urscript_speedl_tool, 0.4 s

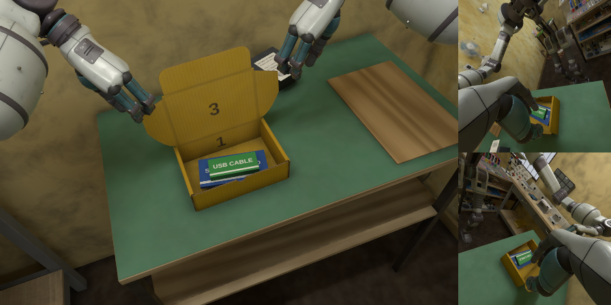R 108 464 613, -16 98 7, -72 -7 -69, 33, tips 22 32 153, 30 85 155, 6 85 154. L -253 472 524, 13 98 14, -83 4 55, 32, tips 22 -32 153, 30 -84 154, 6 -85 154. Base. Camera 710, -8 77 64, 99 10 0

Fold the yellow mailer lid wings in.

speedl(in_tool([-0.102, -0.017, 0.031, -0.10, -0.02, -0.94]), a=5) # right
rq_move(185) # right
set_thumb([0.000, 0.000, 0.000]) # right
set_index([0.000, 0.000, 0.000]) # right
set_middle([0.000, 0.000, 0.000]) # right
speedl(in_tool([-0.044, 0.032, 0.016, -0.02, -0.03, 0.17]), a=5) # left
rq_move(185) # left
set_thumb([0.000, 0.000, 0.000]) # left
set_index([0.000, 0.000, 0.000]) # left
set_middle([0.000, 0.000, 0.000]) # left
set_base([0.000, 0.000, 0.000])
